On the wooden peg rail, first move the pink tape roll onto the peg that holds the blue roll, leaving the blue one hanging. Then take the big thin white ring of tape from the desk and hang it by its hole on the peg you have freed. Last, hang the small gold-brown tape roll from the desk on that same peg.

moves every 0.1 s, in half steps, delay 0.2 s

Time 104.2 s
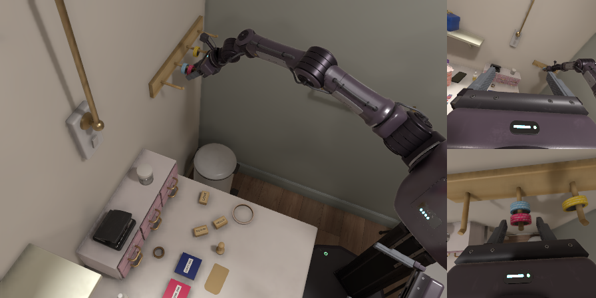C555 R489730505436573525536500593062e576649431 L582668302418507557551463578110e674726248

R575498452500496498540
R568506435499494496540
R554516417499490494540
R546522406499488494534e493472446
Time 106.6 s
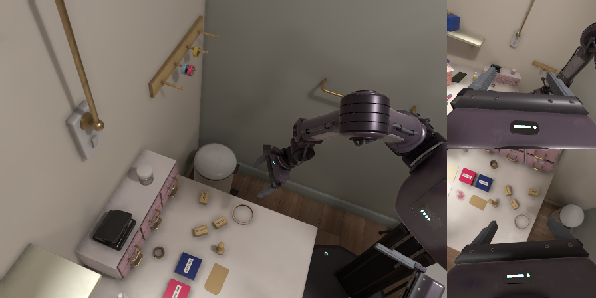C555 R550752399451587495490500599106e582625365 L582668301418507557551462578110e674726248

hold
hold
R502498502
hold
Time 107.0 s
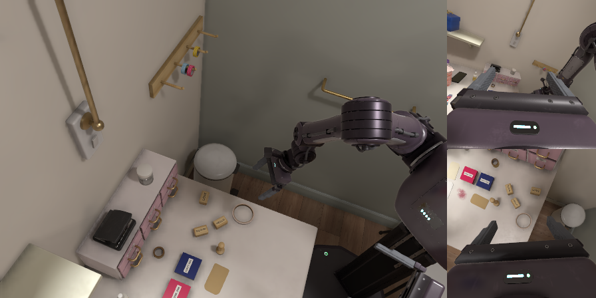C555 R550753398451587495490500599106e582626364 L582668301418507557551462578110e674726248

R502504502 L502504502
R502514502e500516498 L502514502e498516500
R502524502e502528498 L502524502e496526499
R502532500500498500500e502536498 L502532500e496534499
R502540500e498542498 L504540499e502540502
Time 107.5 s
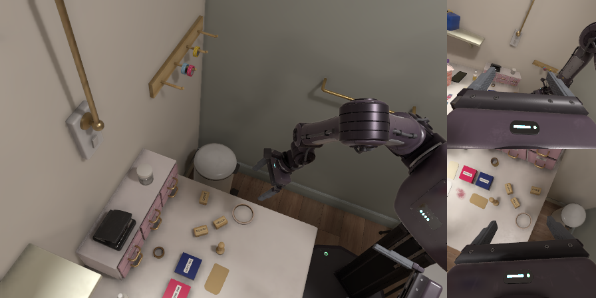C555 R550755398451587495490500599106e582627364 L582670302418507557551462578110e674728248

R502548502e494550499 L504550499e509548506
R502546502e496548499 L502546502e507546505
R502540500e500542498 L502540502e500542502
R502538500e502540498 L502538502e498540500
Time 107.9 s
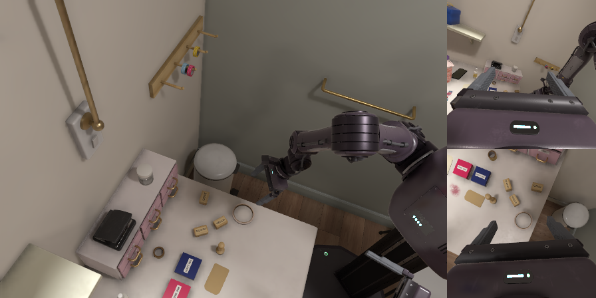C555 R550766398451587495489500599106e581639364 L582681301418507557551462578110e675739249

R502538502e500542498 L504538499e500540500
R502538502e502540498 L504536499e498538498
R502538502e502540498 L502538502e498540498
R502540500e500542498 L502542502e500542500
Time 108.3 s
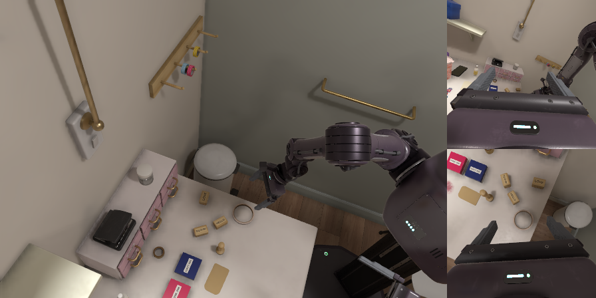C555 R550774398451587494489500599106e581646364 L582689301418507557551462578110e675746249

R502538500e502540498 L502540500e498540500
R502538502e500540498 L502538500e498540500
R502536502e502540498 L502536502e498538500
R502538502e500540498 L504538501e500540500
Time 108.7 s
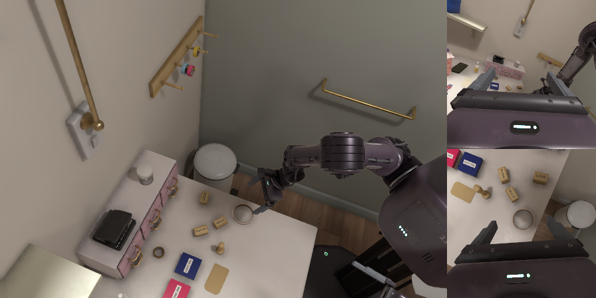C555 R550784398451587494489500599106e581657364 L582699301418507557551462578110e675757249

R502536500e502538498 L504536501e496538499
R502540500e500542498 L502538500e498540500
R502538500e500540498 L502538500e498540500
R502536502e502538498 L502536502e498538498
